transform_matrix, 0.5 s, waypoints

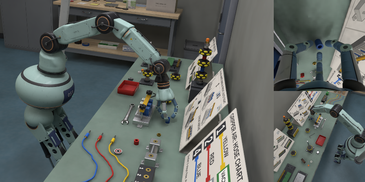R 668 -192 33, 26 -16 -95, 81 -51 30, 38, tips 0 -28 147, 23 13 146, -23 14 146. Base. Camera 741 -1495 755, -16 89 -42, 97 21 8
matrix: 0.532 0.807 0.256 0.668 0.847 -0.507 -0.160 -0.192 0.001 0.302 -0.953 0.033; gripper: 0.038; thumb: 0.000 -0.028 0.147; index: 0.023 0.013 0.146; middle: -0.023 0.014 0.146
base: 0.000 0.000 0.000

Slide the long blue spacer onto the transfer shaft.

matrix: 0.532 0.806 0.259 0.672 0.847 -0.507 -0.161 -0.194 0.002 0.305 -0.952 0.022; gripper: 0.036; thumb: 0.000 -0.025 0.146; index: 0.021 0.012 0.146; middle: -0.021 0.013 0.146
